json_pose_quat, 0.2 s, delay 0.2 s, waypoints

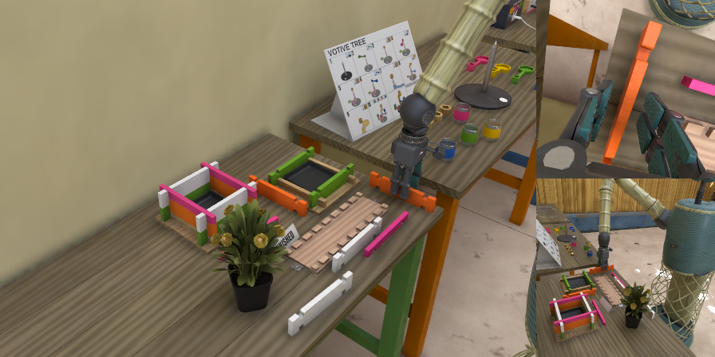R 542 -346 43, 0 -1 -100, 16 99 -1, 42. Base. Camera 224 890 911, 43 -70 -57, -85 -52 0
{"arm": {"position": [0.542, -0.346, 0.043], "rotation": [0.000, -0.080, -0.997, 0.003], "gripper": 0.042}, "base": [0.000, 0.000, 0.000]}

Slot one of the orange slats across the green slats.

{"arm": {"position": [0.542, -0.347, 0.041], "rotation": [0.005, -0.080, -0.997, 0.002], "gripper": 0.002}}
